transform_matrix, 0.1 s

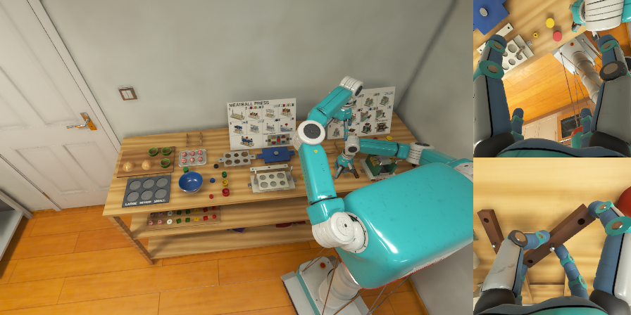R 456 -174 57, 0 -1 -100, 87 49 0, 13, tips 0 -13 123, 61 0 122, 0 13 124, -61 0 122. L 468 -40 417, 1 0 -100, -1 -100 0, 126, tips 0 73 123, 73 0 123, 0 -73 123, -73 0 123. Base. Camera -182 633 1211, 62 -19 -76, -34 -94 -4
right matrix: -0.493 0.870 0.003 0.456 0.870 0.493 -0.014 -0.174 -0.014 -0.005 -1.000 0.057; gripper: 0.013; thumb: 0.000 -0.013 0.123; index: 0.061 0.000 0.122; middle: 0.000 0.013 0.124; ring: -0.061 0.000 0.122
left matrix: 1.000 -0.008 0.006 0.468 -0.008 -1.000 0.002 -0.040 0.006 -0.002 -1.000 0.417; gripper: 0.126; thumb: 0.000 0.073 0.123; index: 0.073 0.000 0.123; middle: 0.000 -0.073 0.123; ring: -0.073 0.000 0.123
base: 0.000 0.000 0.000

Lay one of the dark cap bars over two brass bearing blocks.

right matrix: -0.595 0.804 0.008 0.454 0.804 0.595 -0.004 -0.193 -0.008 0.004 -1.000 0.098; gripper: 0.001; thumb: 0.000 0.001 0.115; index: 0.032 0.000 0.122; middle: 0.000 -0.007 0.111; ring: -0.032 0.000 0.122
left matrix: 1.000 -0.008 0.006 0.468 -0.008 -1.000 0.002 -0.040 0.005 -0.002 -1.000 0.418
